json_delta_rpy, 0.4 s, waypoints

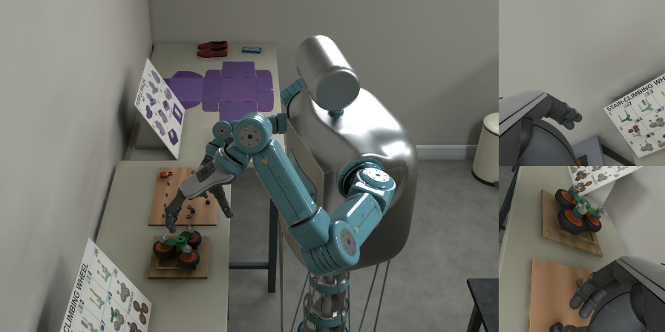R 277 -444 53, 0 0 -100, 82 58 0, 19, tips 16 30 124, 24 65 125, 6 64 125. L 464 328 593, 0 0 -100, -100 0 0, 96, tips 15 12 123, 21 -106 124, 4 -106 125. Base. Camera 668 1327 1437, -24 -78 -58, -96 29 0

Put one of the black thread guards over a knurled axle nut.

{"right": {"position": {"x": -0.1, "y": -0.4, "z": -39.1}, "rotation": {"roll": 0.1, "pitch": 0.2, "yaw": 0.2}, "grip": 0.23, "thumb": {"thumb_x": -0.9, "thumb_y": -1.8, "thumb_z": 0.8}, "index": {"index_x": -0.1, "index_y": 1.0, "index_z": 0.9}, "middle": {"middle_x": 0.0, "middle_y": 2.0, "middle_z": 0.9}}, "left": {"position": {"x": 0.2, "y": -0.1, "z": -0.1}}}
